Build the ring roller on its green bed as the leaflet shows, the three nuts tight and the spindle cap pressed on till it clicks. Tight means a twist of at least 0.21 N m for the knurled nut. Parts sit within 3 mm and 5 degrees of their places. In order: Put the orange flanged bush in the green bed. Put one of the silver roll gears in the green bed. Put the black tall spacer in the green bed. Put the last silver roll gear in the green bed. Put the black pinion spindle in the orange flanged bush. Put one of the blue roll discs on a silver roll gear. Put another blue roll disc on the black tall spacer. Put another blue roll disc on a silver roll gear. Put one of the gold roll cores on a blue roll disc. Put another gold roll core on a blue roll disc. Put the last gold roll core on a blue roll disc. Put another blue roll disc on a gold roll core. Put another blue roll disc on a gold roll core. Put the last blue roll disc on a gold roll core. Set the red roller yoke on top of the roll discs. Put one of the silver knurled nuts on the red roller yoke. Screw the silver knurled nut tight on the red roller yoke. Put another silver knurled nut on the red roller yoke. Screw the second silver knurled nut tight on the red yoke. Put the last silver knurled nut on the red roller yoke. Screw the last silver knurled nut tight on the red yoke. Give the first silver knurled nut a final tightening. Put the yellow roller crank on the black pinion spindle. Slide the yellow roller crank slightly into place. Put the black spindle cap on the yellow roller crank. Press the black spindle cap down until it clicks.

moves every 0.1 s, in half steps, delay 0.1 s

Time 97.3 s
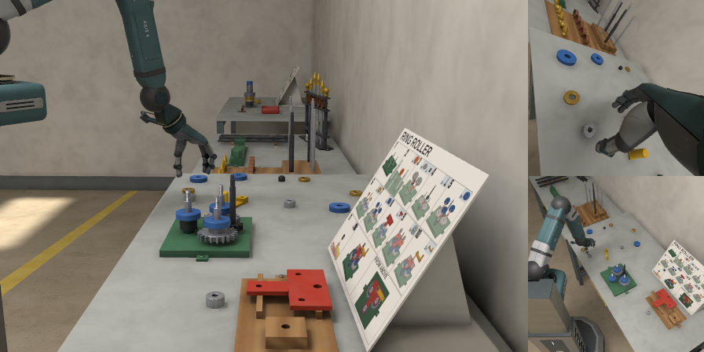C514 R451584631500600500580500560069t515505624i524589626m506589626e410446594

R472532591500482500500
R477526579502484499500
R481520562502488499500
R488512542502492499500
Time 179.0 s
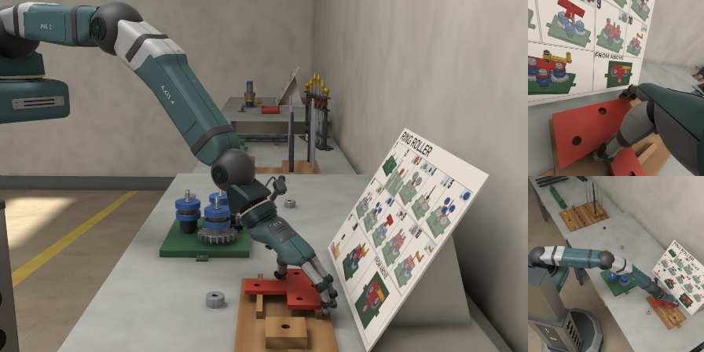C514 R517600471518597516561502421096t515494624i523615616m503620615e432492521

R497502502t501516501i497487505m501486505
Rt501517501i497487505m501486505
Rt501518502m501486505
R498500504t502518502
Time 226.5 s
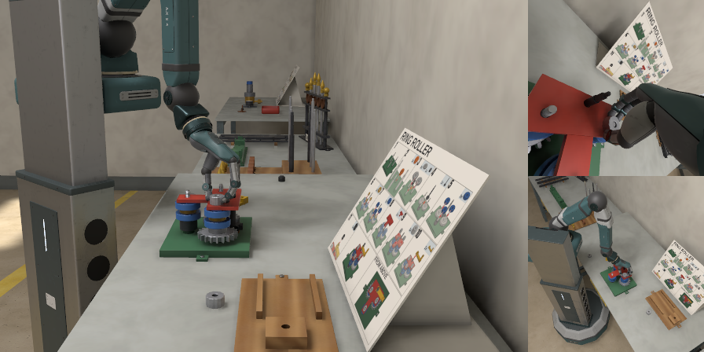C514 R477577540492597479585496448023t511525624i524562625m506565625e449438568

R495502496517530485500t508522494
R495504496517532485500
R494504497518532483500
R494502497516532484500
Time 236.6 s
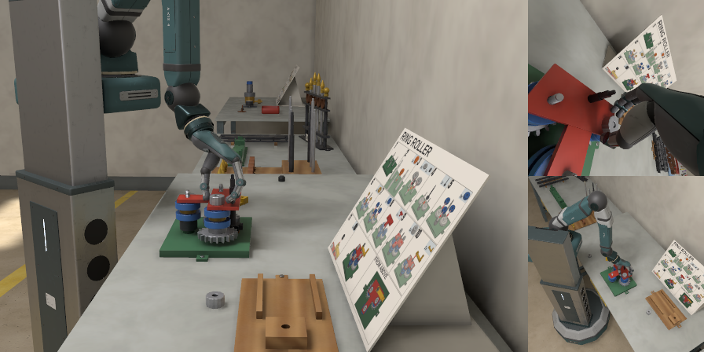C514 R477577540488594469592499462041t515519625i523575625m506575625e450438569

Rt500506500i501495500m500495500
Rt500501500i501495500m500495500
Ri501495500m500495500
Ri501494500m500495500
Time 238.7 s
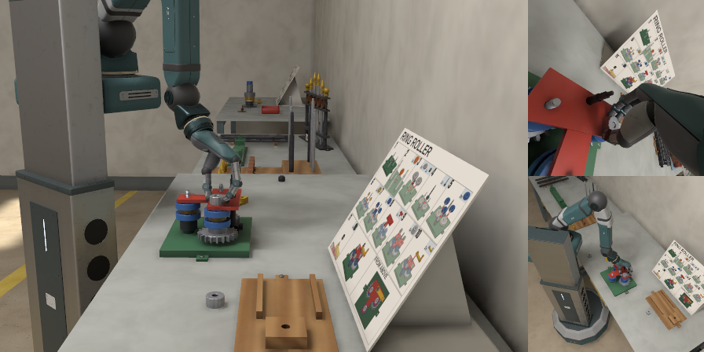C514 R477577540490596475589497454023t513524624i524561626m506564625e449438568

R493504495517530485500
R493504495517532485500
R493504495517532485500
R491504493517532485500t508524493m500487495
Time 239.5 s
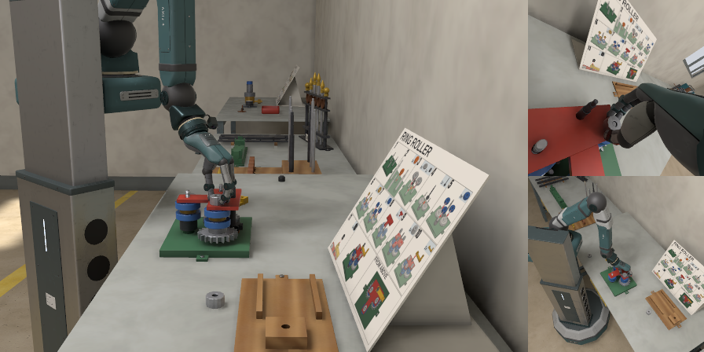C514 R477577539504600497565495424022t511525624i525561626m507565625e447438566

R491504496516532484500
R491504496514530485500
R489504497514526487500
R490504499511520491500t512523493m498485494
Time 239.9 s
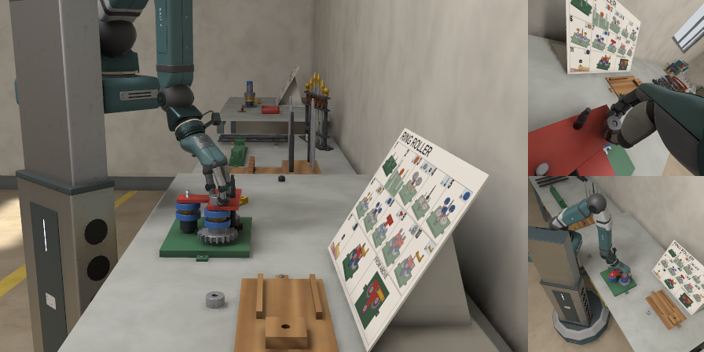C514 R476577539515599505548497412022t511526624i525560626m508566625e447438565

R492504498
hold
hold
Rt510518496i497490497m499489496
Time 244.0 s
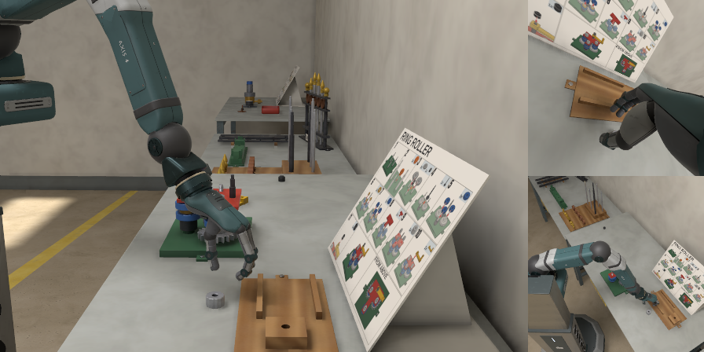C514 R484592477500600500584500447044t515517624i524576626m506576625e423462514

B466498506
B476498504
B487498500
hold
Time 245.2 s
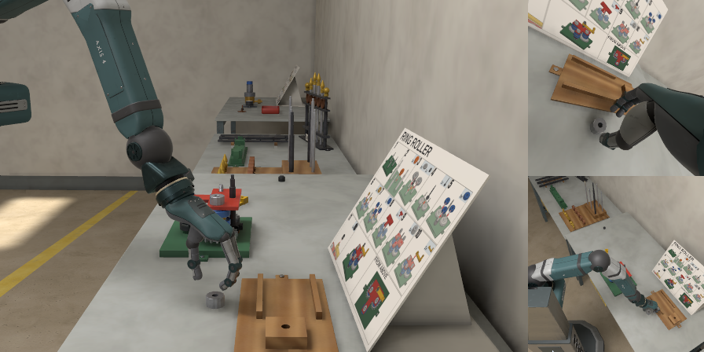C514 R479592468500600500586500448044t515517624i524576626m506576625e416462502

R505514504
R510528508500498500500
R509538507
R505538504
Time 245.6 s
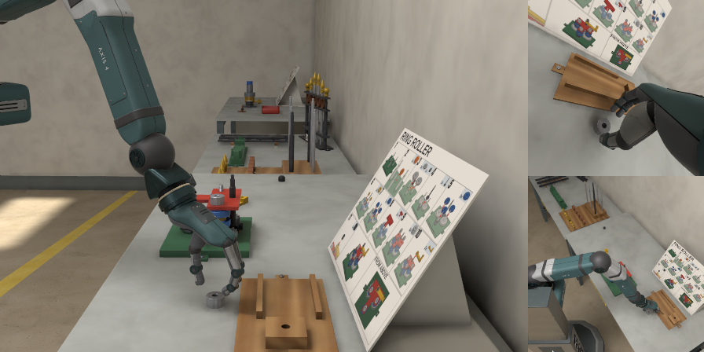C514 R480595469500600500586500449044t515517624i524576626m506576625e417465502

R501532502
R500522500
R498512501
hold
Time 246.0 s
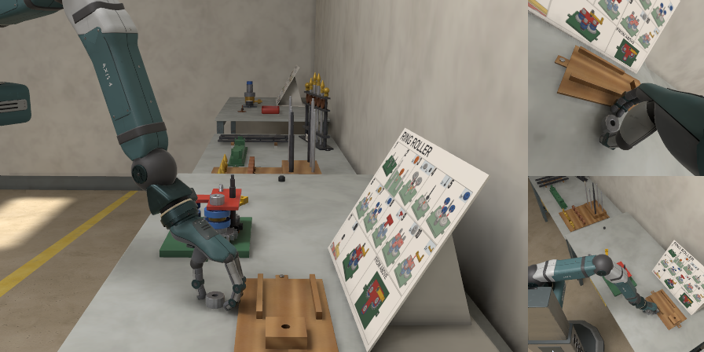C514 R480601469500600500586500449044t515517624i524576626m506576625e418471502

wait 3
Rt500505500i500494500m500495500
hold
Rt500505500i500494500
Rt500504500i500494500m500496500
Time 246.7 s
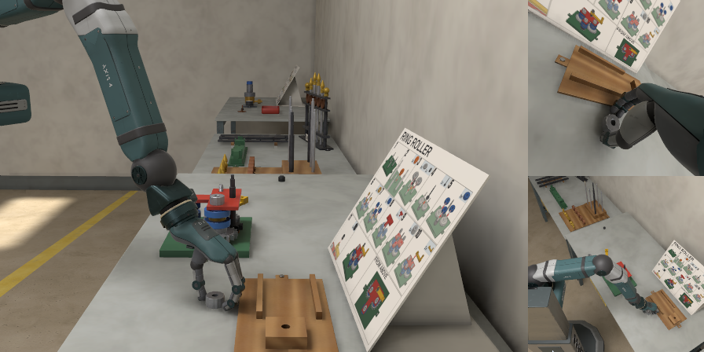C514 R480601469500600500586500449036t515521624i524571626m506572625e418471502

Rt500504500i500494500m500496500
Rt500504500i500494500m500496500
Rt500499500i500494500m500496500
Ri500499500m500496501
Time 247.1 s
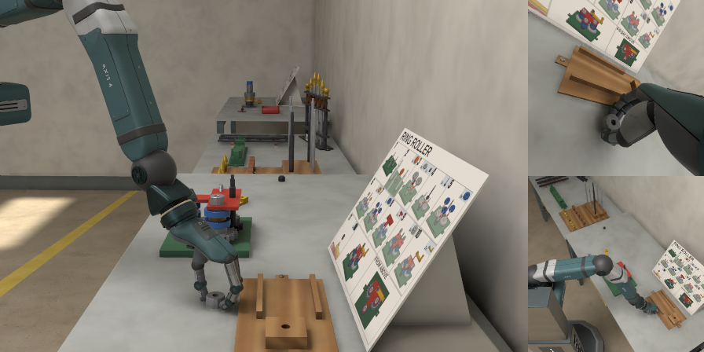C514 R480601469500600500586500449028t515524625i524566626m506568625e418471502

Rm500496500
Rm500495500
Rm500494500
Rt500506499i499496499m500498499
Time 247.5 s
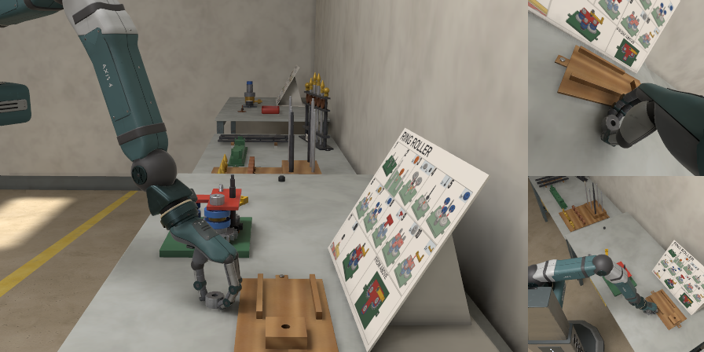C514 R480601469500600500586500449028t515522625i524565626m506564626e418471502

Rt500512498i499494498m500497498
Rt501517496i499492498m500496497
R501486502t501513497i499494498
R501462509500498500500
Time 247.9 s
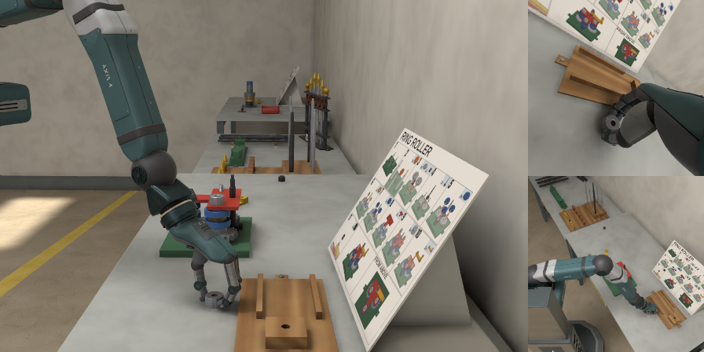C514 R480602469500600500586500449024t515524624i524563625m506563625e418471502

R499440526500496500500t501511498
R497432550500492500500
R496436576500488500500t501513497i499493498
R495444594500484500500t501515497i499492498m500494498
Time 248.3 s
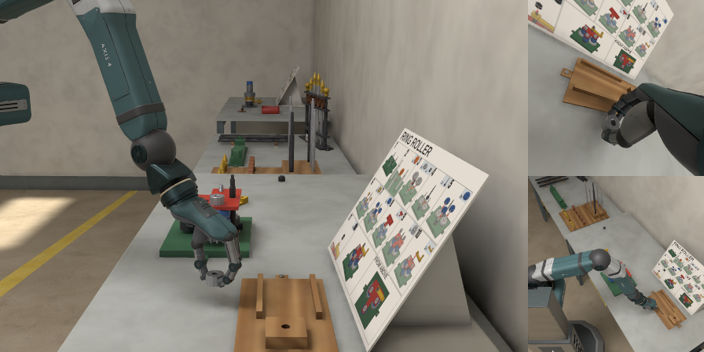C514 R480591474500600500587500452024t515524624i524563625m506563625e417461505

R495450603500482500500t501516496m500493497
R496452607501482502500
R497454609501480502500
R497454609500480500500
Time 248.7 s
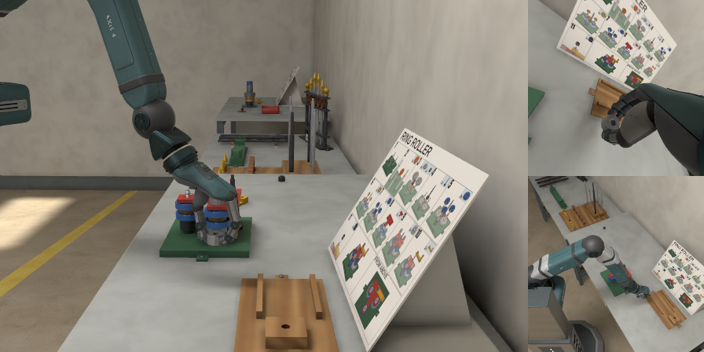C514 R479581494500600500593500462024t515524624i524563625m507563625e415449516

R496454607500480500500
R496452607501480502500
R497452609501478502500
R497452609500478500500
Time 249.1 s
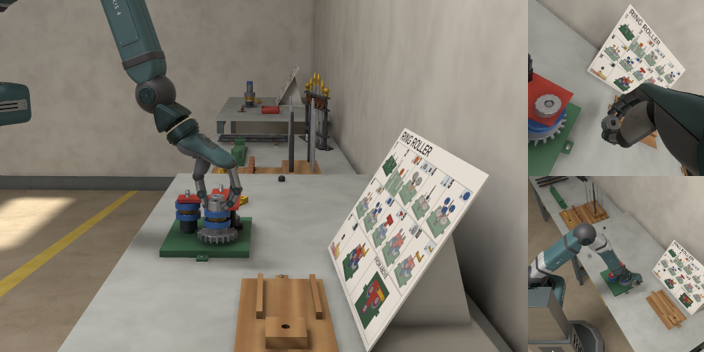C514 R478571515500600500597500476024t515524624i524563625m507563625e412439528

R497454609500478500500
R497454609501478502500
R496464611501476502500
R497478613500476500500
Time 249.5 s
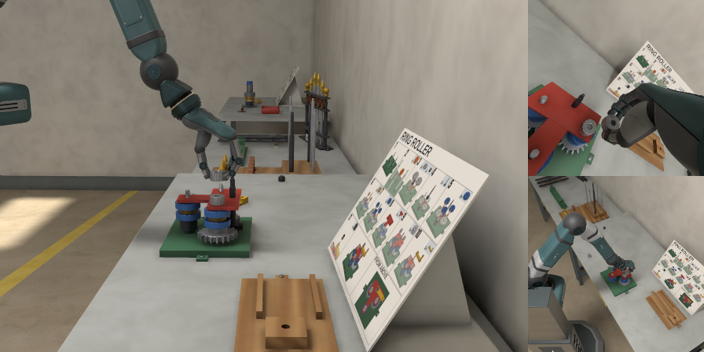C514 R477562537500600500600500492024t515524624i524563625m507563625e407431539

R495508603502478499500
R496540584502484499500
R496558560501488502500
R499556542500492500500
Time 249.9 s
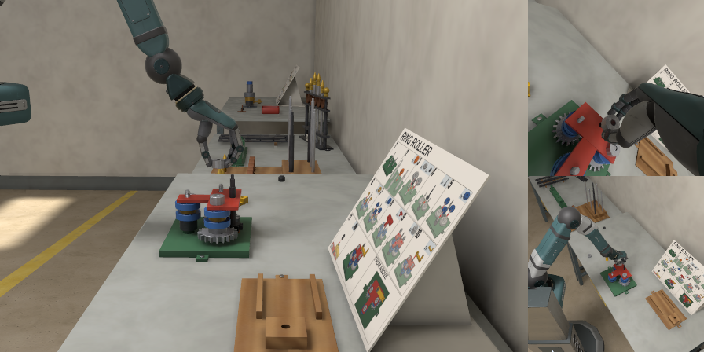C514 R476562556500600500600500507024t515524624i524563625m507563625e407432548

R500536528502494499500
R497516515
R499502505
R500498500500500500500
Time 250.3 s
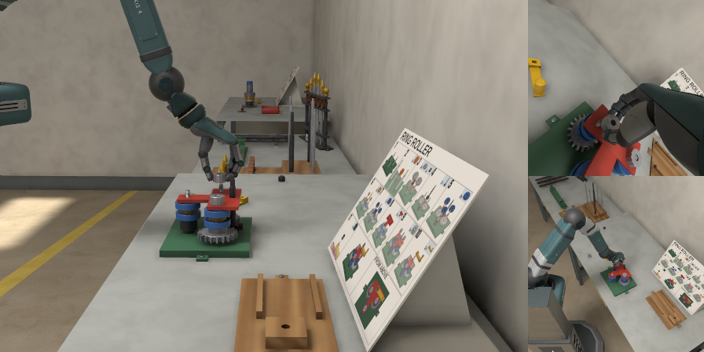C514 R476571562500600500599500512024t515524624i524563625m507563625e412438551

hold
R500500504498498501500
R503500512497492502500
R504500514495490503500
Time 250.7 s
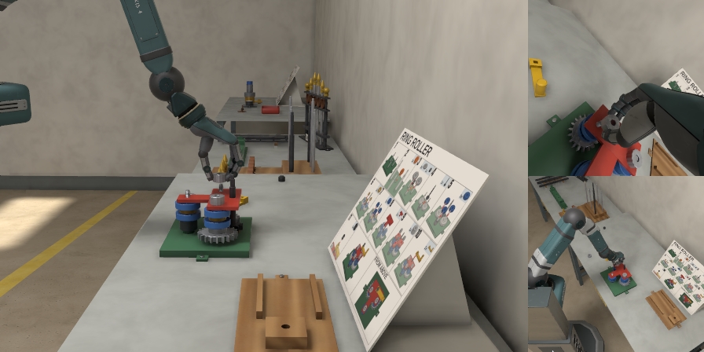C514 R476571563500600499599501513024t515524624i524563625m507563625e412438551

R503498512497492502500
R501502509498496501500
R500506504
R501510502
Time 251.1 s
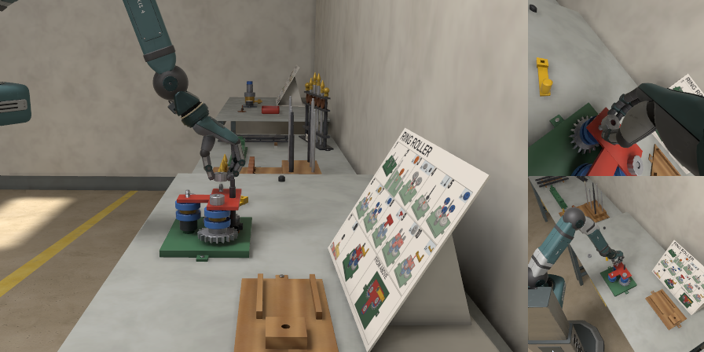C514 R476571565498600497598502518024t515524624i524563625m507563625e412438553

R500510500
R498512501
R500512500
R500512500t502516496i498491497
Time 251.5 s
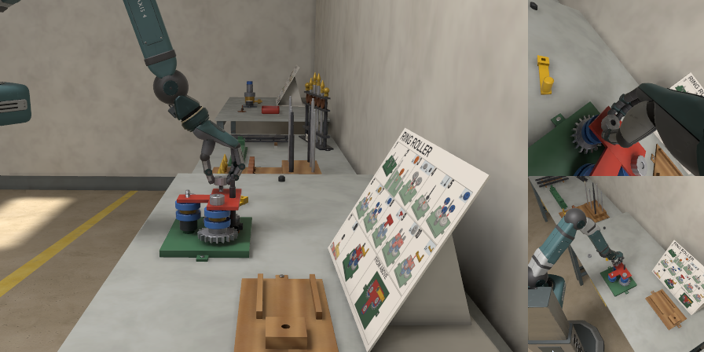C514 R476574565498600497598502518024t515524624i524563625m507563625e414440553

R500510500
R500508500
hold
hold
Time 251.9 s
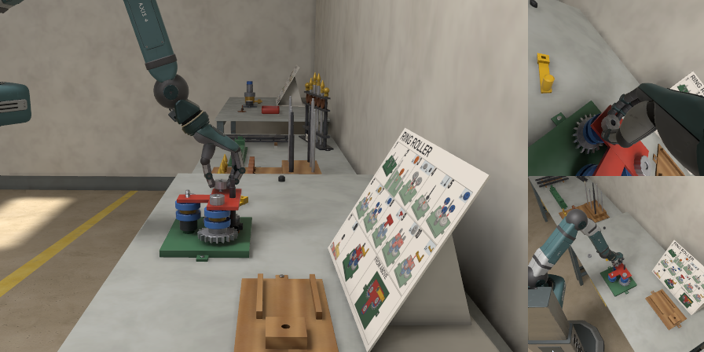C514 R476576565498600497598502517024t515524624i524563625m507563625e415441553

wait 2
Rt502512497i499494498m499495498
Rt501504499i500498499m500498499
Rt500499500i500501500m500501500
Rt500497500i500503500m501503500
Rt500495500i500505500m500505500
Rt500491500i500513500m500513500
Rt500495500i500510500m500511500
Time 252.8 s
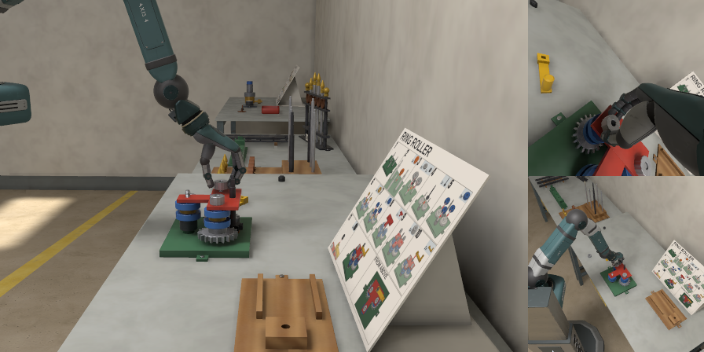C514 R476575565498600497598502517030t515521624i524566625m507566625e415441553

Rt500498500m500507500
Rt500501500
hold
Rt500501500
R500496500503500489500
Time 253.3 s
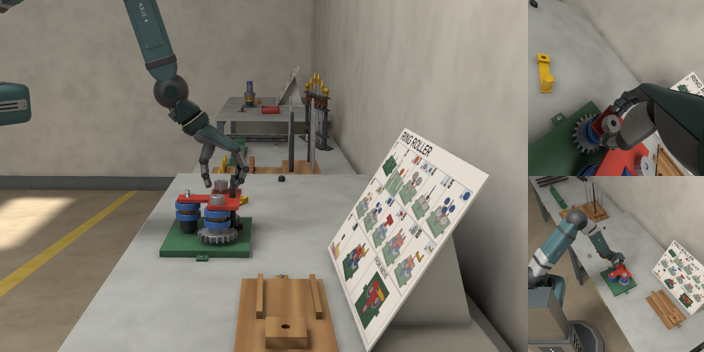C514 R476575565498600497598502517044t515517624i524576625m507577625e415441553

R497494499506502478500
R496492498506504471500
R496494498508504470500
R499494498508504470500
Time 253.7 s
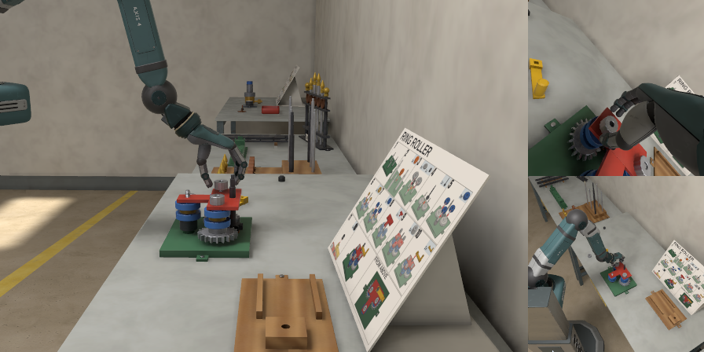C514 R477574565514599500598486515044t515517624i524576625m507577625e415442553

R501494502507502473500
R510496522504498484500
R525498539502494492500
R544500532
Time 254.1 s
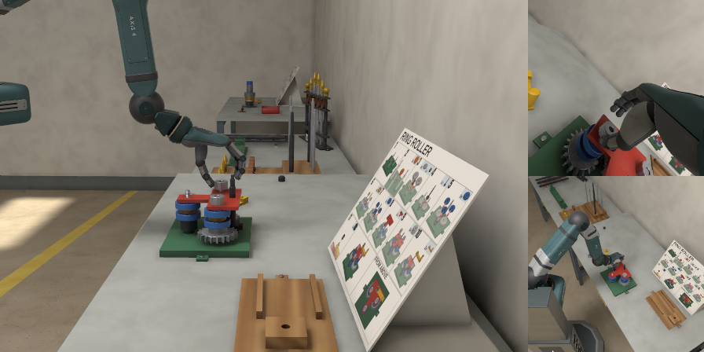C514 R479573569529596505594471515049t514512624i524576625m507577625e417445555

R558502508500500500500t501506500
R553502471500506500500t499508500
R530502445500512500500t495508499
R486502441500510500500t491505499
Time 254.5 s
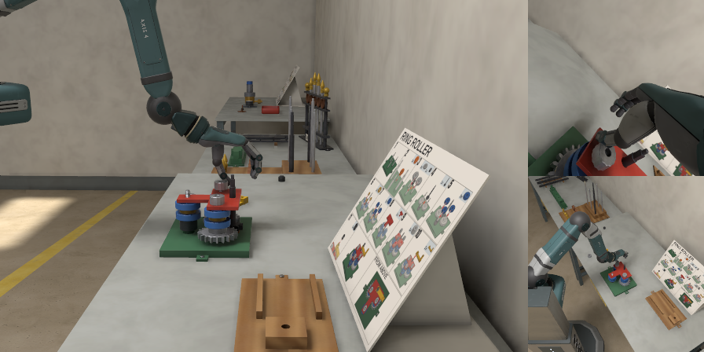C514 R488573565529596504595470511040t520521624i524576625m507577625e419447553

R450502462498506501500t492499500
R438502501498498501500t495496500
R451502536500492500500t498495501
R484502551500488500500t501496500
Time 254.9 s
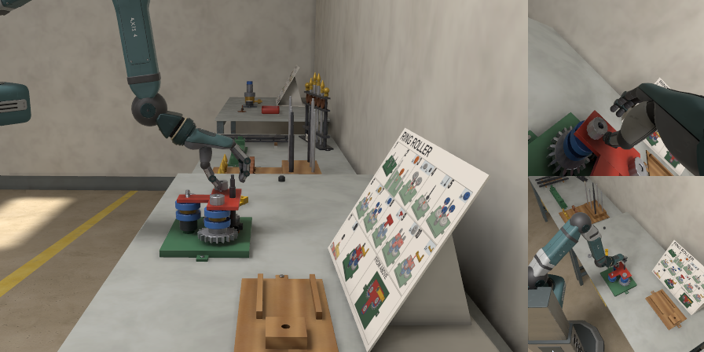C514 R479573562529596503595470510040t509521623i524576625m507577625e418445551

R517500553500490500500t506497501
R546500535500494500500t508500501
R562502510500500500500t508506501
R554502473500506500500t503511500
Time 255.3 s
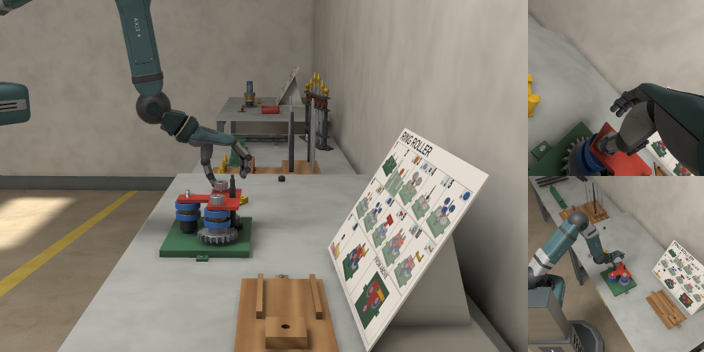C514 R482573570529596505594471516053t518508625i524576625m507577625e418446555

R530502445500512500500t496512499
R489502442500510500500t493507499
R451502459500506500500t491499500
R438504501499498498500t492495501
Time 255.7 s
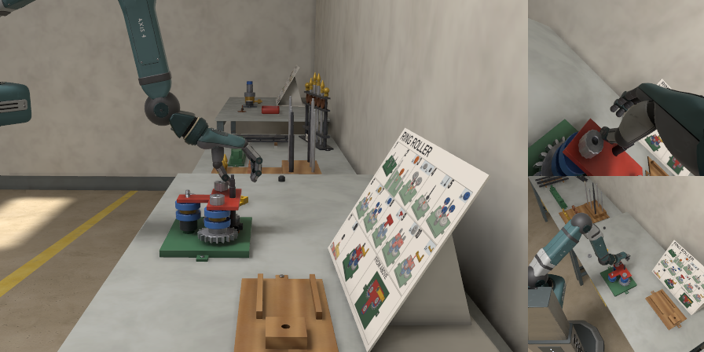C514 R486573561529596503595471509035t519527623i524576625m507577625e419447551

R450504537500490500500t495491501
R483504554498488501500t499490501
R517502553500490500500t505493501
R545502536500494500500t508498501
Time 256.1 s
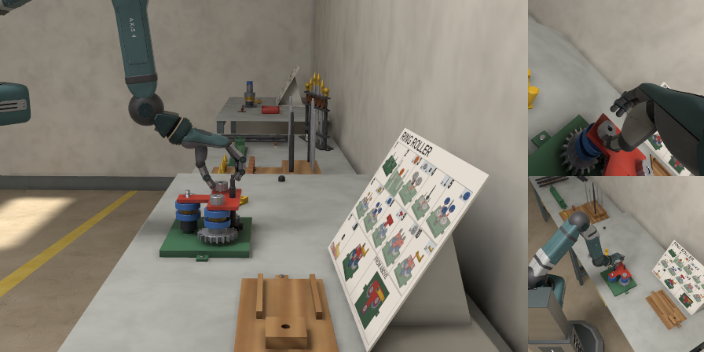C514 R478574567529596504595471515048t507513624i524576625m507577625e418445553

R560500511500500500500t508505501
R555500475500508500500t504511500
R533502446502512499500t497514500
R491502441499510498500t493511499
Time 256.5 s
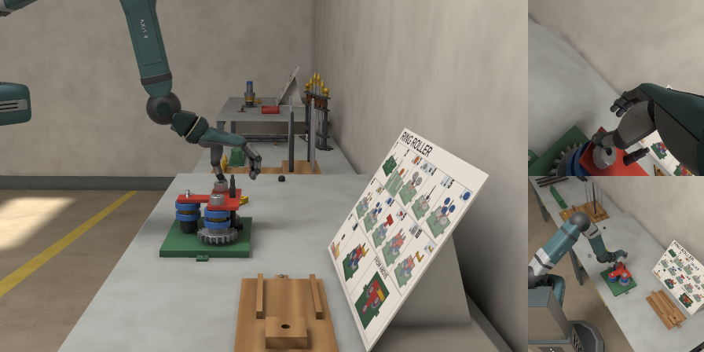C514 R488573566529596504595471511041t527520624i524576625m507577625e419447553

R451504459499506498500t491501500
R438504501498498501500t491496500
R448504538498490501500t493492501
R481502555498488501500t497491501
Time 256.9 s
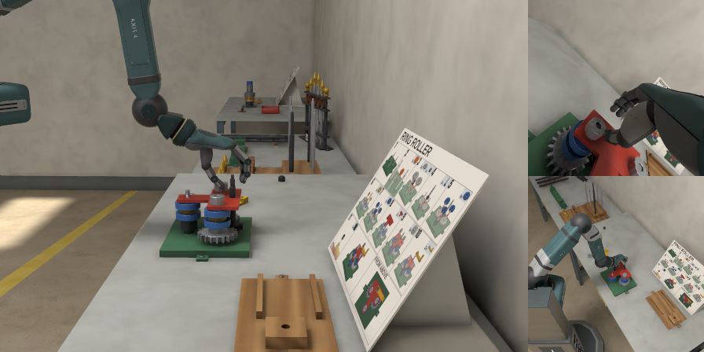C514 R480574562529596503595471510036t510525623i524576625m507577625e418446551

R515502554500490500500t504493501
R546502538t507498501
R561502513t509505501
R555502475502508499500t505512500
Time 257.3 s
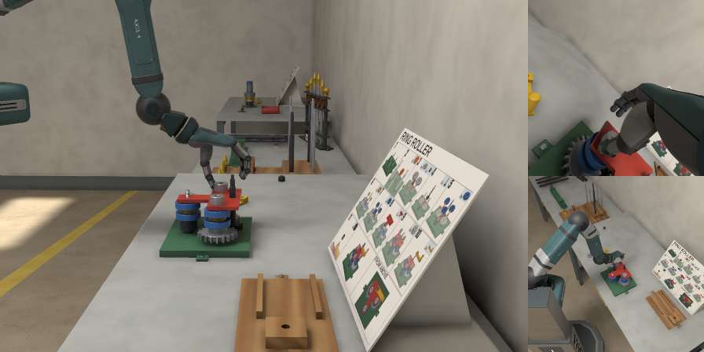C514 R482574570528596505594471516057t515504624i524576625m507577625e418446555

R535504445502512499500t497516500
R491502441499510498500t490512499
R451502459497504499500t487502500
R438502501498498501500t492497500
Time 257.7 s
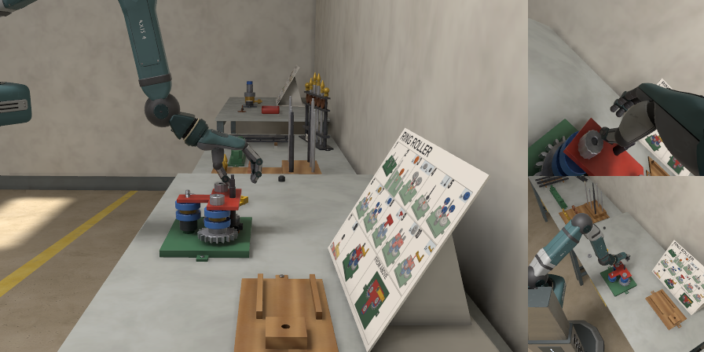C514 R486574561529596503595471509035t518526623i524576625m507577625e419447551

R449502535500492500500t495494501
R473502532500492500500t499494501
R490502515t504495501
Rt505497500
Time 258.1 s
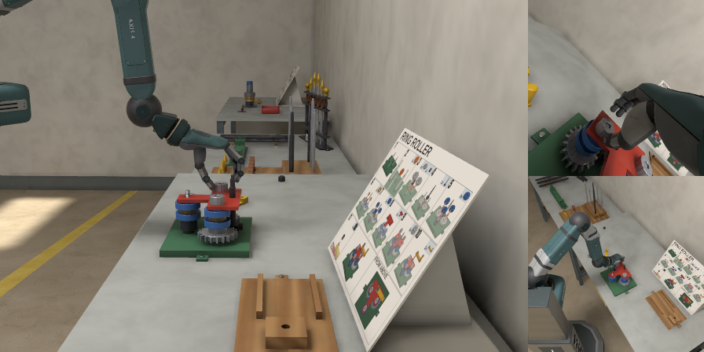C514 R477574565529596504595471513043t510519624i524576625m507577625e418446553

Rt504498500
Rt503500500
hold
R501500502
hold
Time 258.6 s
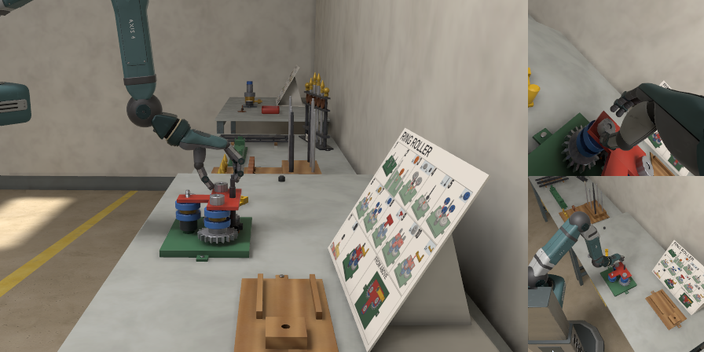C514 R477574565529596504595471513044t514517624i524576625m507577625e418446553

hold
hold
R513500522500496500500t501501500
R528502539500492500500
R547502533
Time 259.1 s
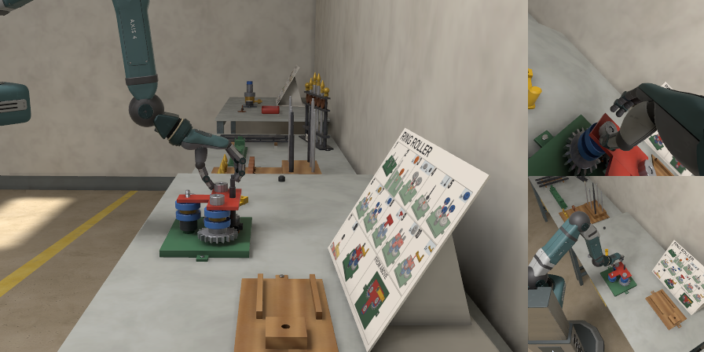C514 R478574568528596505595471515047t514514624i524576625m507577625e418446554

R556500509500500500500t501506500
R550500471502508499500t499508500
R528500444502512499500t496507499
R486500441499510498500t492503499
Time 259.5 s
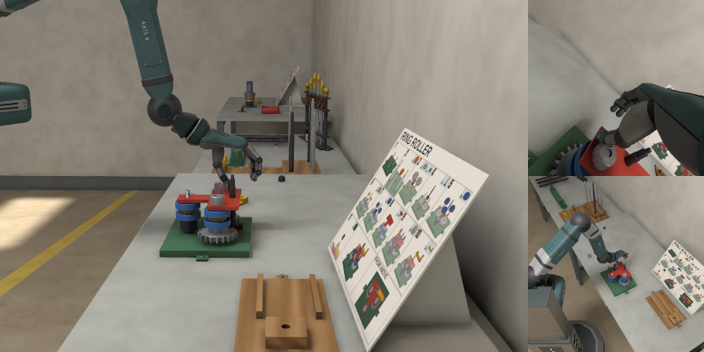C514 R488574567529596504595471512041t522520624i524576625m507577625e419448554

R450502462499506498500t492498500
R440502500500498500500t495494500
R447502531498492501500t498492501
R462502529t501493501
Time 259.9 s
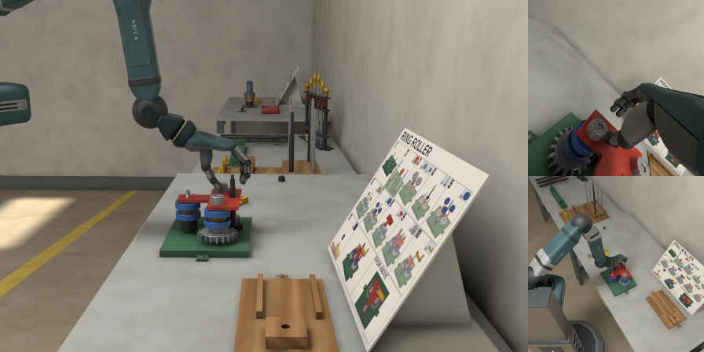C514 R480574562529596504595470510039t508522623i524576625m507577625e419447551

R475500512498496501500t506495501
R488502503490492503500t504499500
R498502504481484507500
R503504505476478510500t502501500
